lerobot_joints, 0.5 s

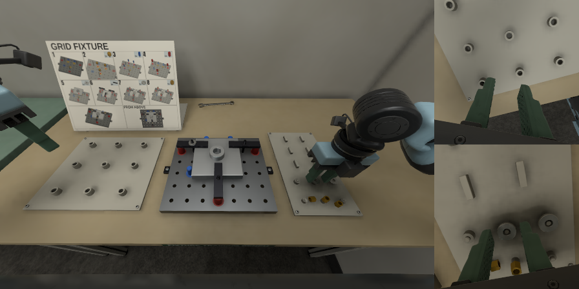R joints 120 64 -85 127 92 -94 63, 413 -279 27, -1 0 -100, -1 -100 0, 33. L joints 138 71 -82 114 106 -109 16, 425 365 160, 0 -1 -100, -51 -86 0, 29. Torso joints 342. Base. Head 0 48. Camera 215 0 384, 67 0 -74, 0 -100 0
{"right_j1.pos": 119.9, "right_j2.pos": 64.0, "right_j3.pos": -84.5, "right_j4.pos": 126.9, "right_j5.pos": 92.1, "right_j6.pos": -93.8, "right_j7.pos": 63.4, "right_grip.pos": 30, "left_j1.pos": 138.4, "left_j2.pos": 70.6, "left_j3.pos": -82.2, "left_j4.pos": 114.4, "left_j5.pos": 105.6, "left_j6.pos": -108.6, "left_j7.pos": 16.4, "left_grip.pos": 26, "t1.pos": 341.7, "forward.pos": 0.0, "left.pos": 0.0, "turn_left.pos": 0.0, "pan.pos": -0.1, "tilt.pos": 48.0}

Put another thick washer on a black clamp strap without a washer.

{"right_j1.pos": 119.1, "right_j2.pos": 64.1, "right_j3.pos": -84.9, "right_j4.pos": 127.0, "right_j5.pos": 91.3, "right_j6.pos": -93.1, "right_j7.pos": 63.3, "right_grip.pos": 11, "left_j1.pos": 138.2, "left_j2.pos": 70.7, "left_j3.pos": -82.4, "left_j4.pos": 114.4, "left_j5.pos": 105.5, "left_j6.pos": -108.5, "left_j7.pos": 16.3, "left_grip.pos": 26, "t1.pos": 342.2, "forward.pos": -0.1, "left.pos": -0.1, "turn_left.pos": 0.0, "pan.pos": -0.3, "tilt.pos": 48.0}
